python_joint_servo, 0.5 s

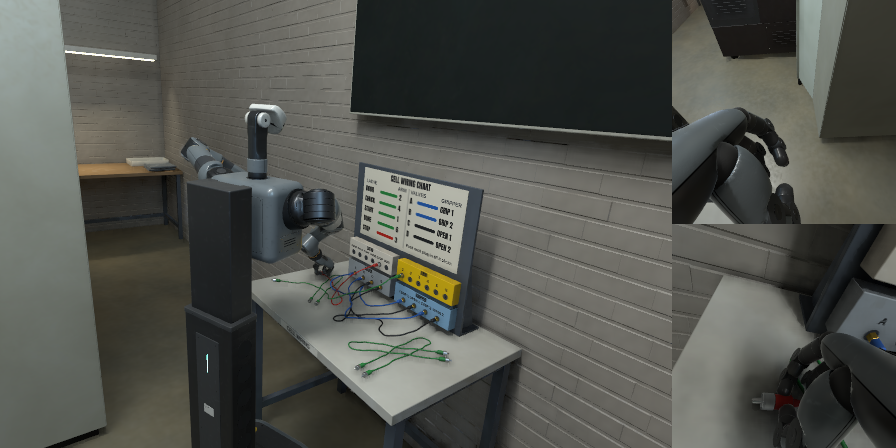R joints 74 -6 -97 28 -129 56 -59, 627 115 12, 17 26 -95, 74 -67 -5, 0, tips 14 34 107, 25 55 109, 6 45 64, -14 43 57. L joints 100 92 -123 110 -88 90 40, 373 418 223, 23 44 -87, 97 -4 24, 8, tips 17 -29 107, 25 -64 108, 6 -43 74, -13 -40 67. Torso joints 744. Base. Camera -934 -930 807, 81 51 -27, 55 -84 6
right.servo_j([1.285, -0.107, -1.701, 0.497, -2.244, 0.971, -1.024])
right.gripper.move(0.000)
right.move_thumb(0.014, 0.034, 0.107)
right.move_index(0.025, 0.055, 0.109)
right.move_middle(0.006, 0.045, 0.064)
right.move_ring(-0.014, 0.043, 0.057)
left.servo_j([1.749, 1.600, -2.152, 1.920, -1.531, 1.577, 0.700])
left.gripper.move(0.008)
left.move_thumb(0.017, -0.029, 0.107)
left.move_index(0.025, -0.064, 0.108)
left.move_middle(0.006, -0.043, 0.074)
left.move_ring(-0.013, -0.040, 0.067)
torso.move(0.744)
base.move(0.000, 0.000, 0.000)

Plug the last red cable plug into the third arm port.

right.servo_j([1.393, 0.010, -1.654, 0.906, -2.266, 1.277, -0.751])
right.move_thumb(0.022, 0.052, 0.098)
right.move_index(0.024, 0.037, 0.096)
right.move_middle(0.006, 0.045, 0.063)
right.move_ring(-0.013, 0.042, 0.057)
left.move_index(0.026, -0.063, 0.108)
left.move_middle(0.006, -0.043, 0.075)
